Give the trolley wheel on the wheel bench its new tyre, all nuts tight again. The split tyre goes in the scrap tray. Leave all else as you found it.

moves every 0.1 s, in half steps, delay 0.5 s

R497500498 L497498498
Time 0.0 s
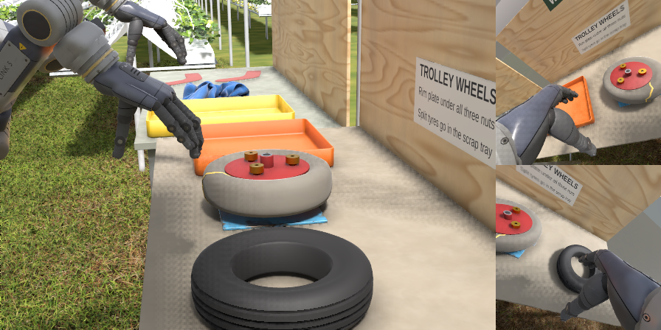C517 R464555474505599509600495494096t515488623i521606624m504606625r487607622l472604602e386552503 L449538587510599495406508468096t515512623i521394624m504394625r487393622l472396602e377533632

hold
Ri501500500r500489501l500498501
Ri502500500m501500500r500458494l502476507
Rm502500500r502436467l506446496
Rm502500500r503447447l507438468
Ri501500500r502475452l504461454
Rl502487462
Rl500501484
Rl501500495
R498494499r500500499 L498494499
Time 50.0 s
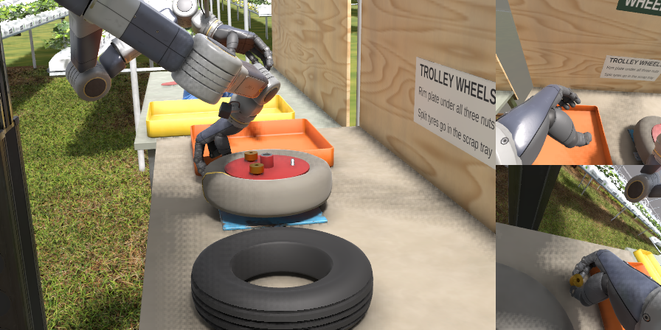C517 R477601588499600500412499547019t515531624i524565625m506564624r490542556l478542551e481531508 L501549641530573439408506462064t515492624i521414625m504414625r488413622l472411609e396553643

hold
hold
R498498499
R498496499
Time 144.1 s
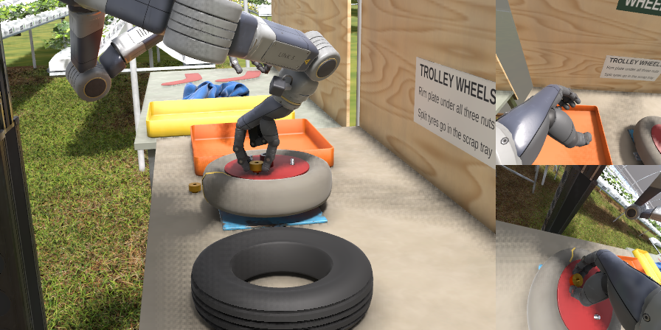C517 R502581537500600500411500546020t516530624i524565625m506565625r490540560l479540554e483510470 L501549641530573439408506462064t515492624i521414625m504414625r488413622l472411609e396553642

R496496500
R497482498500502500500t504527489m499487494r500502499
R492468502500506500500
R469466517500512500500
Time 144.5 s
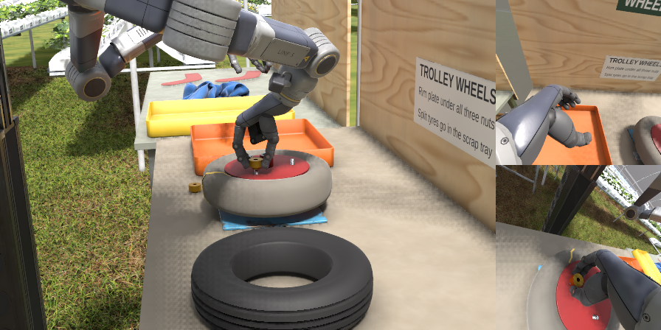C517 R501580537500600500411500546019t515531624i524565625m507565625r490541557l479541552e483509470 L501548641530573439408506462064t515492624i521414625m504414625r488413622l472411609e396553642

R445472535500518500500e491494480
R422484549500522500500e490500482
R409494555500524500500e490510489
R403498558502524501500e493512496
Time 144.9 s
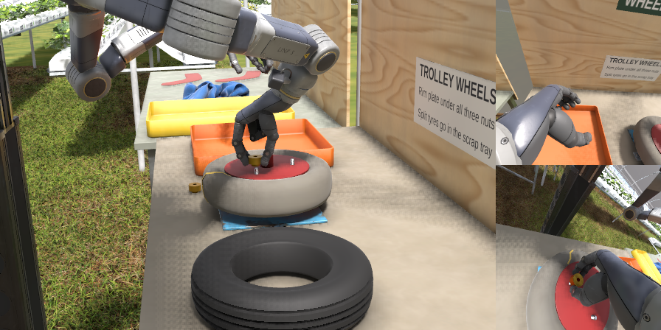C517 R501578537500600500412500547019t515531624i524565625m507565625r490542556l478542551e483509469 L501549641530573439408506462064t515492624i521414625m504414625r488413622l472411609e396553642

R405500558502524501500e498510503
R405506558500524500500e503514511
R410518554500526500500e505518519
R431548543502528501500e497532517
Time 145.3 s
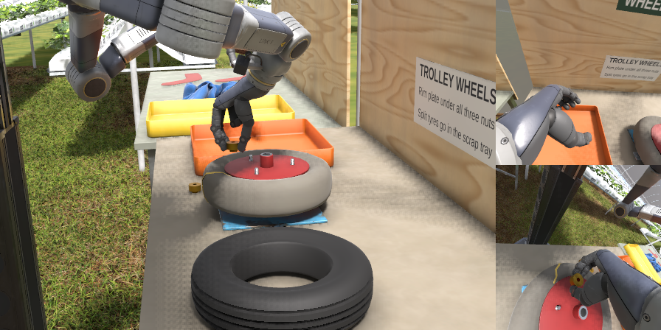C517 R491573544500600499418500557019t515531624i524565625m506565625r490543556l478542550e481508465 L501549641530573439408506462064t515492624i521414625m504414625r488413622l472411609e396553643

R454580526502530501500e487544511
R477598512500528500500e476552505
R492602502501524498500e472552500
R498586496501518498500e473544498
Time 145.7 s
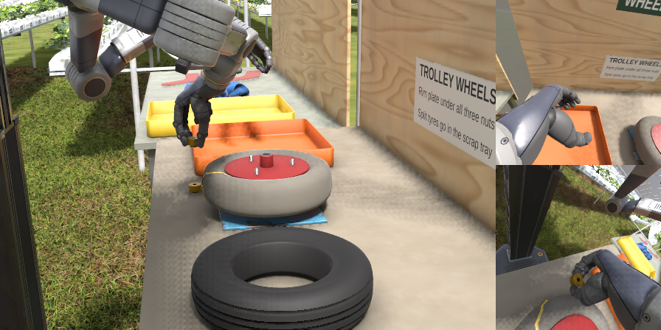C517 R470574557500600499430501571019t515531624i524565625m506565625r490543556l478542550e481510466 L501549641530573439408506462064t515492624i521414625m504414625r488413622l472411609e396553643

R499564497500514500500e479532499
R499542497
R499524497
R498510499
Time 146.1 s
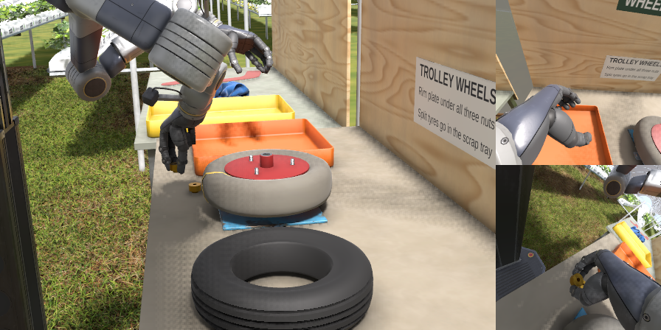C517 R460589564499600499446500584019t515531624i524565625m506565625r490543556l478542550e479519469 L501549641530573439408506462064t515492624i521414625m504414625r488413622l472411609e397553643

hold
R498502499
hold
Rt504521493i498490497m500490496
